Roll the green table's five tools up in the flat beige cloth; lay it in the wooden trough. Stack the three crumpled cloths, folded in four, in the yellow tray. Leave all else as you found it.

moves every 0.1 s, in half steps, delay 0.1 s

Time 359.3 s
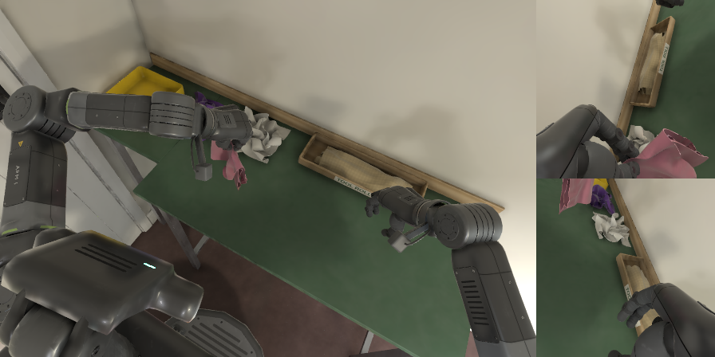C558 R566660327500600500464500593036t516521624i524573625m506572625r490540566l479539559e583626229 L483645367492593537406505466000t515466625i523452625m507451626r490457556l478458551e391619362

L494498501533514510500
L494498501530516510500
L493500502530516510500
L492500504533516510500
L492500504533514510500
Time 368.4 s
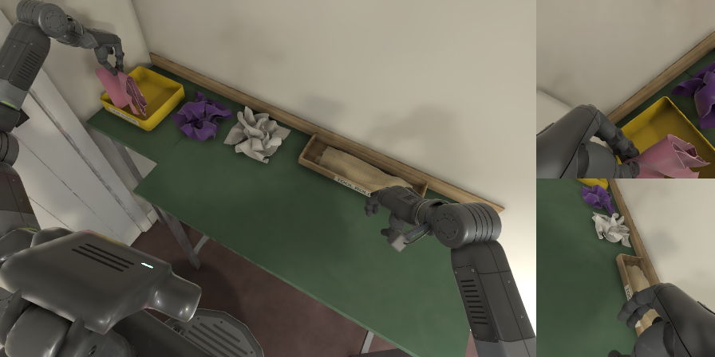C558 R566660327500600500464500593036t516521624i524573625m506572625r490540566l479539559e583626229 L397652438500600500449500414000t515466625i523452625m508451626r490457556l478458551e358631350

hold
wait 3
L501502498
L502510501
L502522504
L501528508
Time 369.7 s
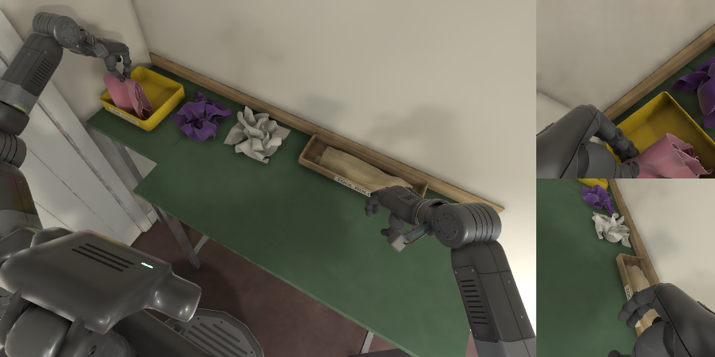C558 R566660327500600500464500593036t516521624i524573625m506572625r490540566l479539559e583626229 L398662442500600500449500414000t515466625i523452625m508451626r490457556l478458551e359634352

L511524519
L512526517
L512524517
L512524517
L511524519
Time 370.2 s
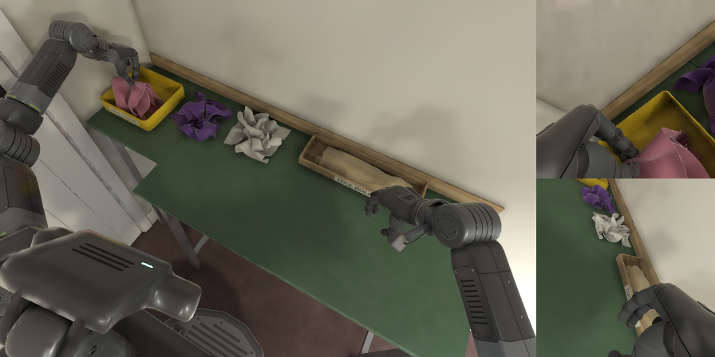C558 R566660327500600500464500593036t516521624i524573625m506572625r490540566l479539559e583626229 L402670448500600500449500414000t515466625i523452625m508451626r490457556l478458551e365636355

L511526519
L511526519
L512526517
L511526516
L512526514
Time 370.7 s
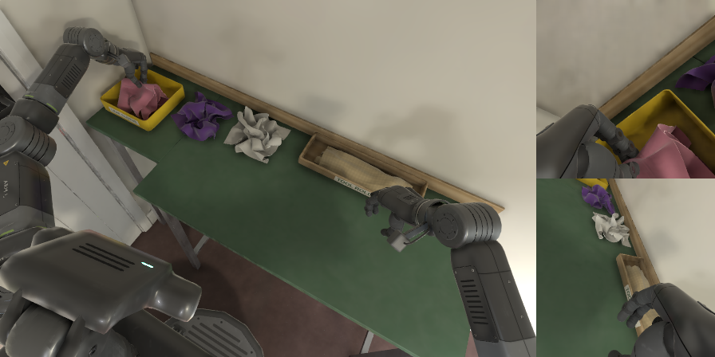C558 R566660327500600500464500593036t516521624i524573625m506572625r490540566l479539559e583626229 L404676453500600500449500414000t515466625i523452625m508451626r490457556l478458551e371638358

L509528514
R500498497 L510526513
L509524512
L507518508
L504512505
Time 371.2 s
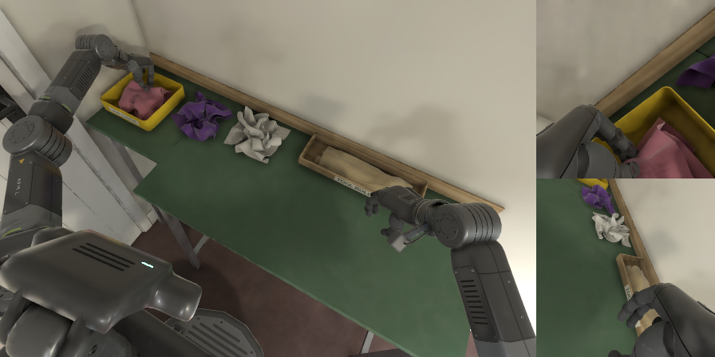C558 R566660327500600500464500593036t516521624i524573625m506572625r490540566l479539559e583626229 L407684457500600500449500414000t515466625i523452625m508451626r490457556l478458551e378641361

hold
hold
hold
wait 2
L499484494
L497468490e490482500
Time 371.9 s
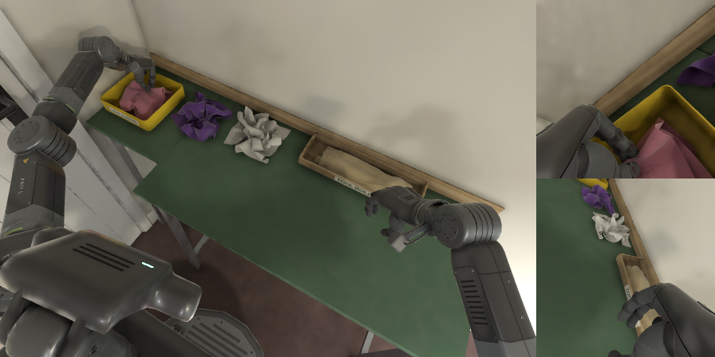C558 R566660327500600500464500593036t516521624i524573625m506572625r490540566l479539559e583626229 L407685457500600500449500414000t515466625i523452625m508451626r490457556l478458551e379641361

L494448488
L491436483
L490428480
L488428476
L487432475
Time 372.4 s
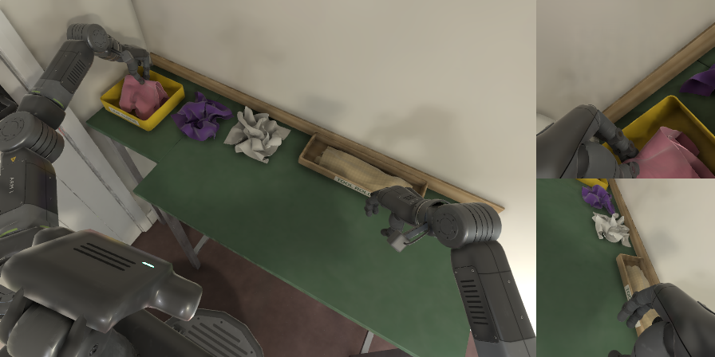C558 R566660327500600500464500593036t516521624i524573625m506572625r490540566l479539559e583626229 L405671454500600500450500414000t515466625i523452625m508451626r490457556l478458551e373635359

L485434471
L483434469
L483434469
L483436467
L481444463e472480484
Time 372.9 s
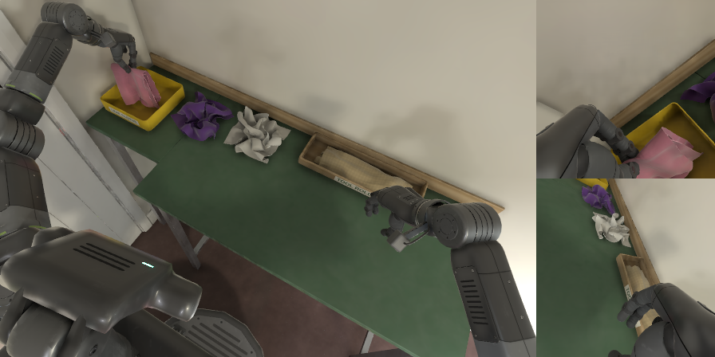C558 R566660327500600500464500593036t516521624i524573625m506572625r490540566l479539559e583626229 L401655447500600500450500414000t515466625i523452625m508451626r490457556l478458551e367630356

L475456453e460490477
L470466447e452498471
L467476442e447502467
L466480439
L467486437
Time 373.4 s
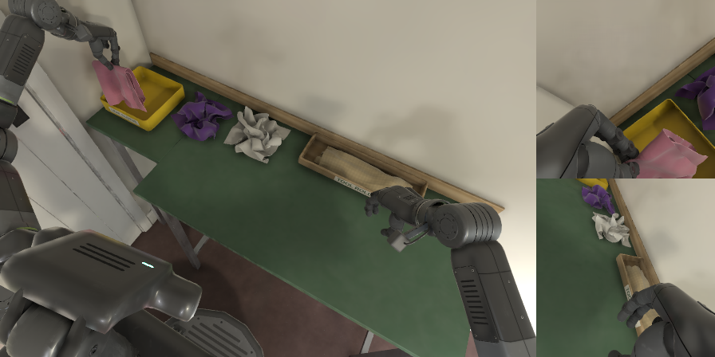C558 R566660327500600500464500593036t516521624i524573625m506572625r490540566l479539559e583626229 L395646437500600500450500414000t515466625i523452625m508451626r490457556l478458551e357629350

L468490440
L471504445
L475518453
L485534471496500502500
L494540488
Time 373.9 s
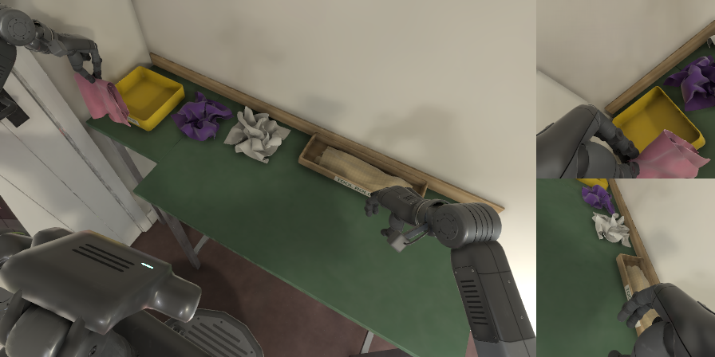C558 R566660327500600500464500593036t516521624i524573625m506572625r490540566l479539559e583626229 L387647423500600500450500414000t515466625i523452625m508451626r490457556l478458551e345632339

L501538498494502501500
L503528502
L503512500499500502500
L501502498
hold
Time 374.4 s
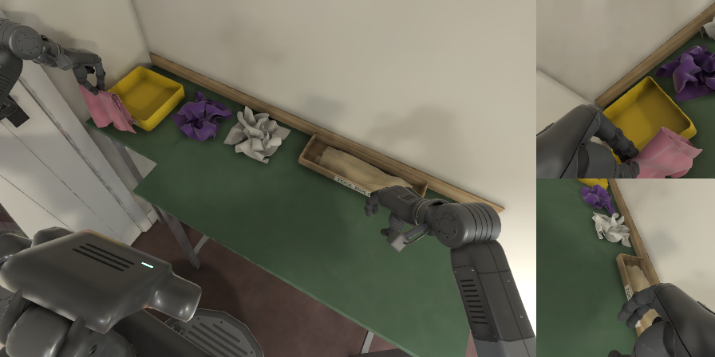C558 R566660327500600500464500593036t516521624i524573625m506572625r490540566l479539559e583626229 L387655422498600497449497414000t515466625i523452625m508451626r490457556l478458551e343634338

hold
hold
hold
hold
hold
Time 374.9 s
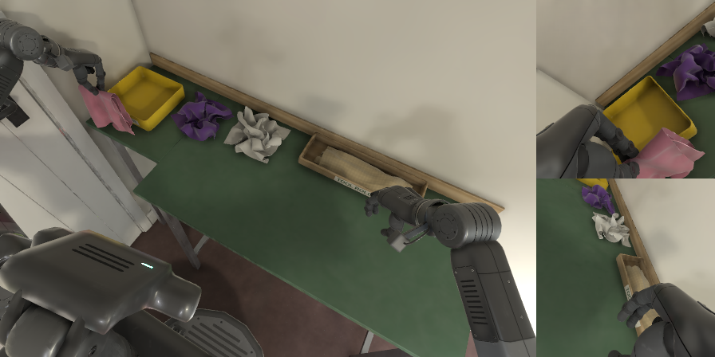C558 R566660327500600500464500593036t516521624i524573625m506572625r490540566l479539559e583626229 L387655422498600497449497414000t515466625i523452625m508451626r490457556l478458551e343634338

hold
L505498504
L507500510499500502500
L513502520496500502500
L516504525496500502500
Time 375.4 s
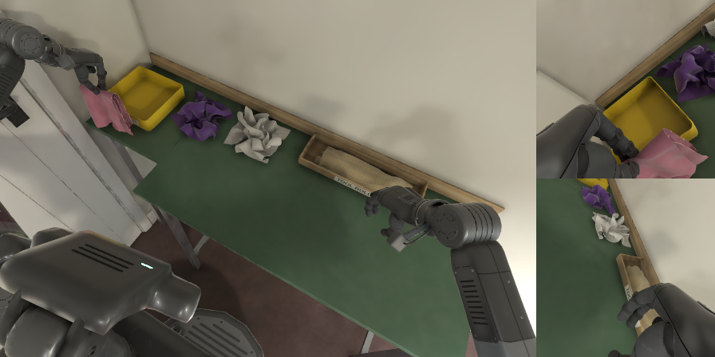C558 R566660327500600500464500593036t516521624i524573625m506572625r490540566l479539559e583626229 L388656423498600496449496414000t515466625i523452625m508451626r490457556l478458551e345634340

L519506527496500502500
L518508529495500504500
L518508529495500504500
L518510529495500504500
L517510528495500504500
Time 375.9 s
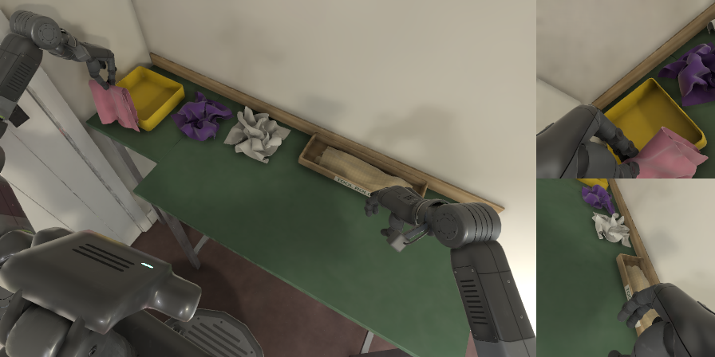C558 R566660327500600500464500593036t516521624i524573625m506572625r490540566l479539559e583626229 L392658431496600492449491414000t515466625i523452625m508451626r490457556l478458551e354633348

L518510526495500506500
L516512525496500505500e538486526
L516514525496500502500e537492521
L515516524496498502500
L516518522
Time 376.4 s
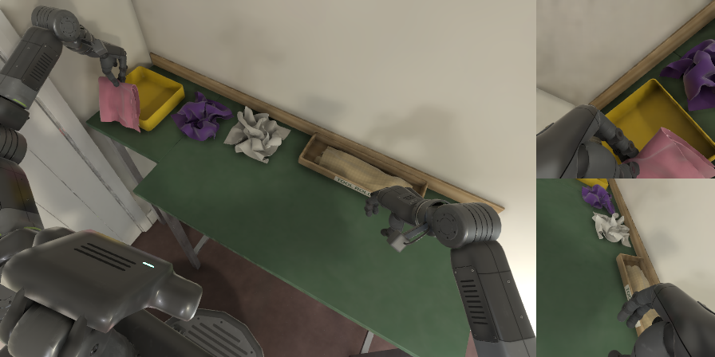C558 R566660327500600500464500593036t516521624i524573625m506572625r490540566l479539559e583626229 L396662438493599487450485415000t515466625i523452625m508451626r490457556l478458551e362631353

L513522523499500502500
L513520523499500502500
L514522521
L514522518
L511522519
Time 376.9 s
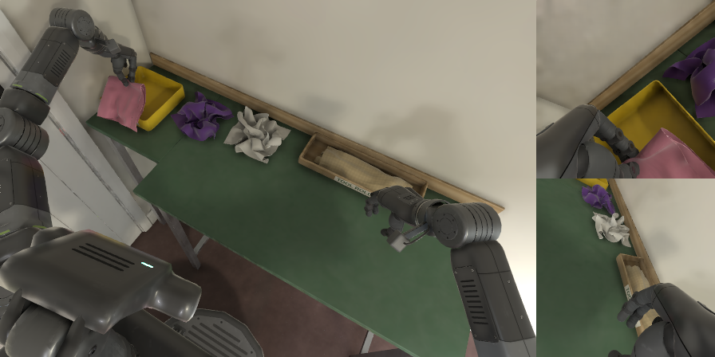C558 R566660327500600500464500593036t516521624i524573625m506572625r490540566l479539559e583626229 L400668444492598485450483415000t515466625i523452625m508451626r490457556l478458551e373632359

L513520520503500500500
L513520520504500498500
L514518521507500498500
L515516524508500496500
L515514524509500494500
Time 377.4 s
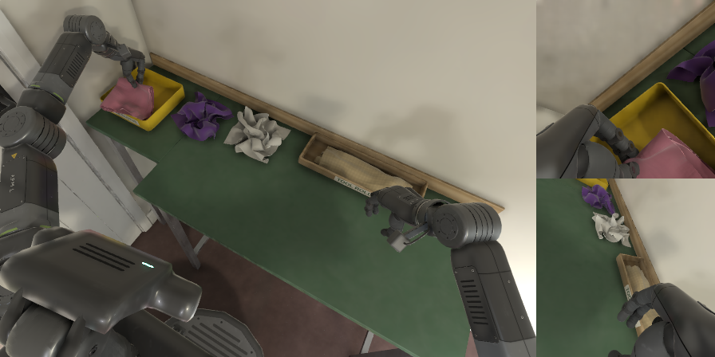C558 R566660327500600500464500593036t516521624i524573625m506572625r490540566l479539559e583626229 L403674450493599488450486415000t515466625i523452625m508451626r490457556l478458551e379634361

L514516521509500494500
L514516521509500494500
L513516520511500496500
L511516516509500494500
L507514510508500496500
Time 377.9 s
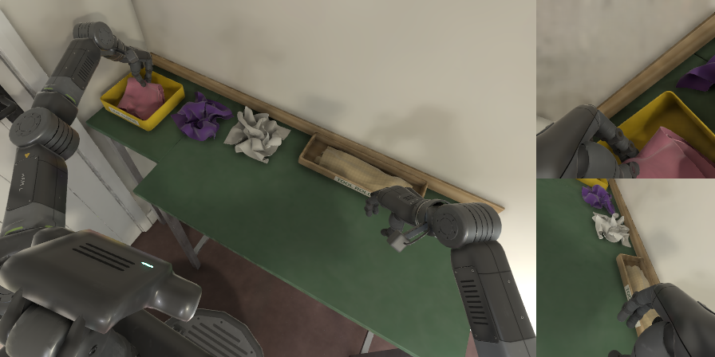C558 R566660327500600500464500593036t516521624i524573625m506572625r490540566l479539559e583626229 L407679457497600496449495414000t515466625i523452625m508451626r490457556l478458551e383637363

L505508506505500496500
hold
hold
hold
L500502500
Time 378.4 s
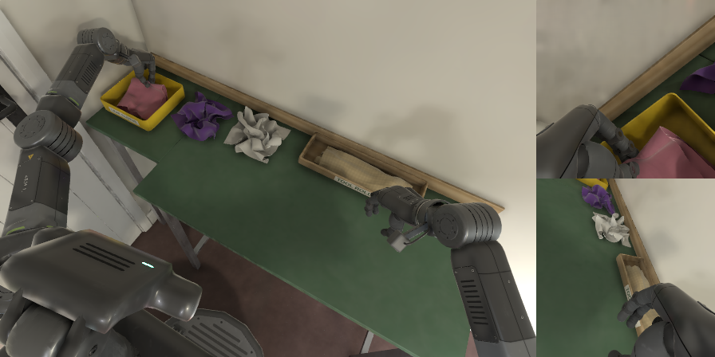C558 R566660327500600500464500593036t516521624i524573625m506572625r490540566l479539559e583626229 L408681458499600498449498414000t515466625i523452625m508451626r490457556l478458551e384638363

L499508502503500500500
L500512503
L499510502501500498500
L500506500501500498500
hold
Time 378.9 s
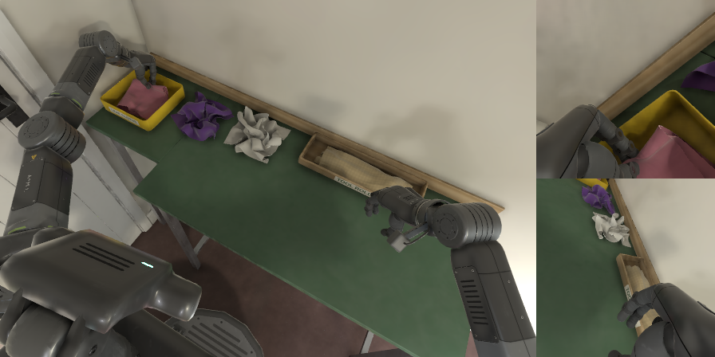C558 R566660327500600500464500593036t516521624i524573625m506572625r490540566l479539559e583626229 L407684460500600500449500414000t515466625i523452625m508451626r490457556l478458551e385639363

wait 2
L500496497
Lt501489496i500501499m499502497r500501502l500501501
Lt500501499i501489501m499490499r500501503l501502505
Lt500509500i501482501m500483500r500502508l500501506
Lt500512500i501481500m499481499r500501505l501502507
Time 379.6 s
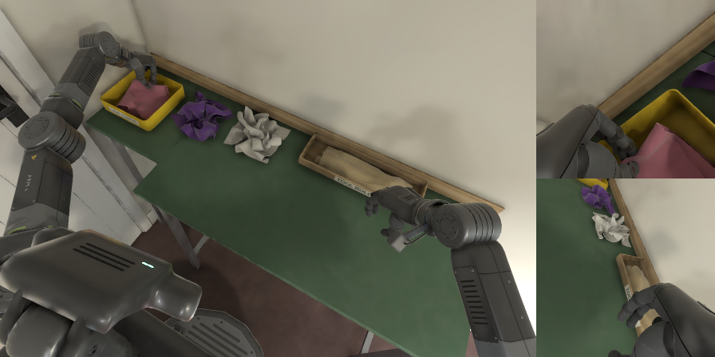C558 R566660327500600500464500593036t516521624i524573625m506572625r490540566l479539559e583626229 L407684460500600500449500414004t515464624i524446626m507446625r490458558l478460553e385639363

Li500487500m499487500
Lt500504500r500500502
Li499499500r500500502
Lm500498500
Lr500500502
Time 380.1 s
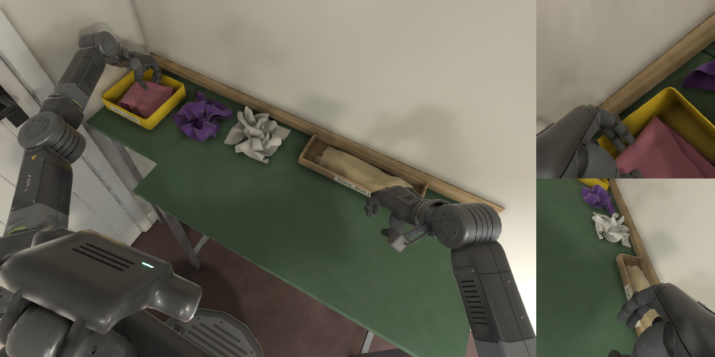C558 R566660327500600500464500593036t516521624i524573625m506572625r490540566l479539559e583626229 L407684460500600500449500414031t515476624i524431626m506430625r490459564l479461559e385639363

Lm500499500
hold
Lm500501500r500501501
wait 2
L501486496t500503500i500497500m500498500
L499474494
L499458492500502500500
L500450487500504500500
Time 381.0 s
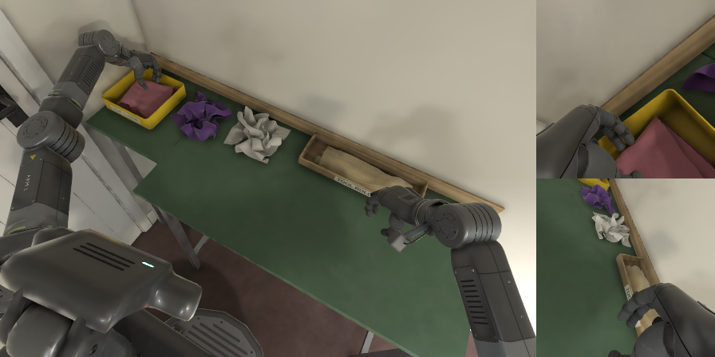C558 R566660327500600500464500593036t516521624i524573625m506572625r490540566l479539559e583626229 L407681459500600500449500414035t515478624i524428626m506428625r490460566l479461559e384638363

L504448478500506500500
L503454470500506500500e457484484
L504458462500508500500
L506460456500510500500
L510462454500510500500
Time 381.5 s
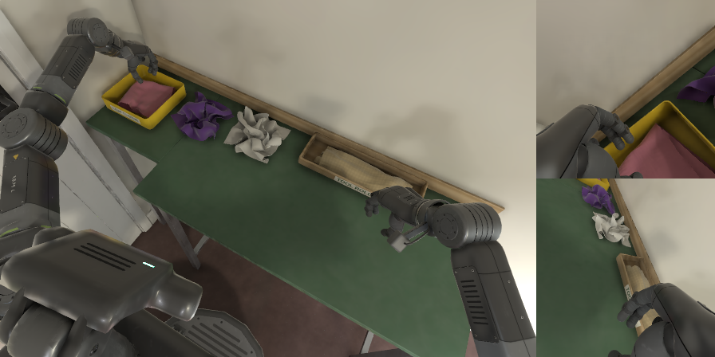C558 R566660327500600500464500593036t516521624i524573625m506572625r490540566l479539559e583626229 L408669453500600500444500417036t515479624i524428626m506428625r490460566l479461559e374634359

L507464455500510500500
L507466458498510499500
L506468462498510499500
L506474469
L504482478500504500500
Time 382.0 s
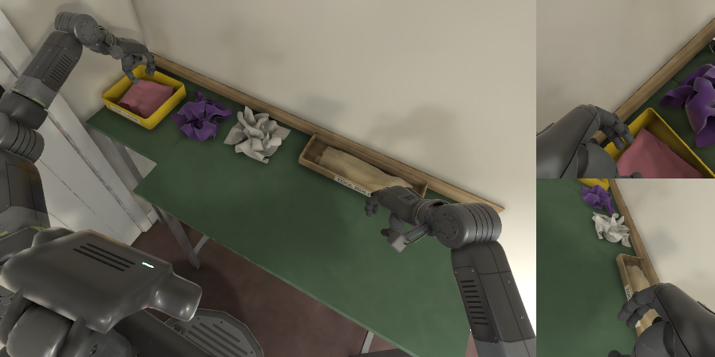C558 R566660327500600500464500593036t516521624i524573625m506572625r490540566l479539559e583626229 L410662443500600500437500422036t515479624i524428626m506428625r490460566l479461559e366633356

L501490488
hold
hold
hold
R486498509 L511496489500504500500
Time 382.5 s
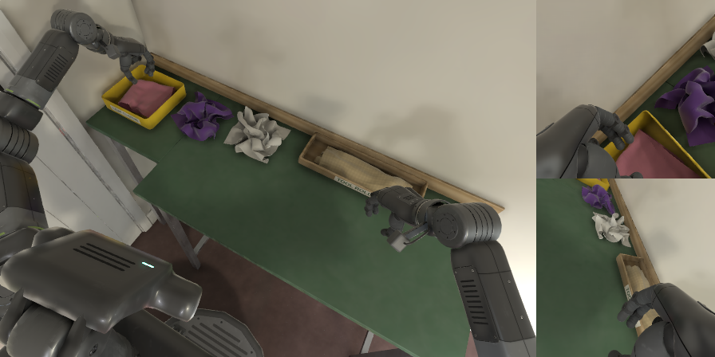C558 R566660327500600500464500593036t516521624i524573625m506572625r490540566l479539559e583626229 L410660441500600500437500423036t515479624i524428626m506428625r490460566l479461559e365633355

R470498523500498500500 L525498477500508500500
R451500541501494498500e495482549 L542500464500512500500
R439500554500492500500 L553500457500514500500
R432500559500492500500 L558500454500516500500
R429500559500492500500 L558500451500516500500e495498496
